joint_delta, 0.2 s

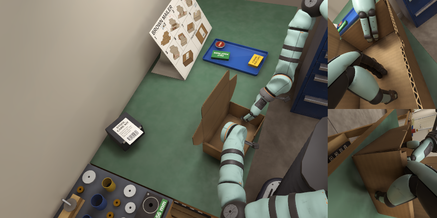R joints 87 44 -129 112 -20 -34 90, 405 -90 26, 50 1 -86, 3 100 2, 11, tips 10 35 102, 17 59 104, 3 59 104. L joints 50 40 -70 101 74 -60 19, 397 48 19, -5 11 -99, -38 92 12, 36, tips 13 -16 105, 17 -63 106, 4 -65 106. Torso joints 337. Base. Camera 247 565 996, 41 -43 -81, -83 -54 -13

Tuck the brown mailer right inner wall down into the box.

R485495507485480507501489t507524487i501489497m500497499 L500492493486499495497504t500500500i500491501m500502500 T499 B500500500
